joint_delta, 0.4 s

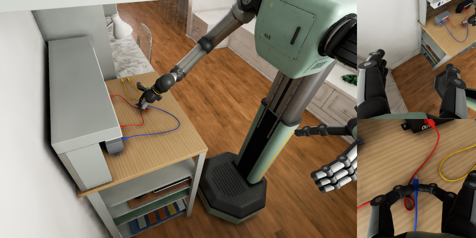R joints 16 36 -41 94 8 -71 147, 610 -329 27, 55 -36 -75, -41 -90 14, 6, tips 0 -14 130, 23 103 129, 0 10 132, -23 103 128. L joints 111 120 -80 140 -68 18 172, 387 404 414, 65 -34 -68, -56 -82 -13, 126, tips 0 76 145, 23 -74 147, 0 -74 147, -23 -74 147. Torso joints 923. Base. Camera 788 517 783, -32 -63 -71, -91 41 5

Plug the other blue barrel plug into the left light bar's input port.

R492484591616436398431494t500520486i500501499m500470475r500500500 L500500499500500500500500 B500500500
